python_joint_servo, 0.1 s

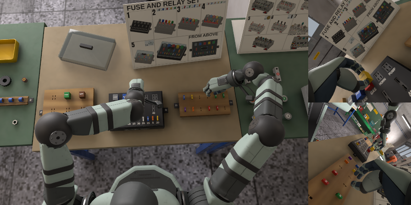R joints 132 33 -12 72 -61 -64 -67, 494 -319 952, -1 7 -100, -1 100 7, 14, tips 13 26 104, 20 53 105, 5 53 105, -8 34 55. L joints 135 0 60 101 60 -2 10, 504 -22 969, 0 0 -100, -100 -1 0, 22, tips 13 -22 104, 20 -56 105, 5 -56 105, -8 -35 47. Torso joints 660. Base. Camera 159 -68 1897, 31 -1 -95, -4 -100 -1
right.servo_j([2.310, 0.568, -0.217, 1.253, -1.073, -1.118, -1.174])
right.gripper.move(0.014)
right.move_thumb(0.013, 0.026, 0.104)
right.move_index(0.020, 0.053, 0.105)
right.move_middle(0.005, 0.053, 0.105)
right.move_ring(-0.008, 0.034, 0.055)
left.servo_j([2.351, -0.003, 1.055, 1.758, 1.043, -0.039, 0.174])
left.gripper.move(0.022)
left.move_thumb(0.013, -0.022, 0.104)
left.move_index(0.020, -0.056, 0.105)
left.move_middle(0.005, -0.056, 0.105)
left.move_ring(-0.008, -0.035, 0.047)
torso.move(0.660)
base.move(0.000, 0.000, 0.000)

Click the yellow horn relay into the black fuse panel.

right.servo_j([2.196, 0.660, -0.109, 1.100, -1.062, -1.212, -1.174])
right.move_index(0.020, 0.052, 0.105)
left.servo_j([2.311, -0.062, 1.045, 1.715, 1.032, -0.015, 0.195])
left.gripper.move(0.007)
left.move_thumb(0.014, -0.034, 0.101)
left.move_index(0.019, -0.051, 0.103)
left.move_middle(0.005, -0.050, 0.103)
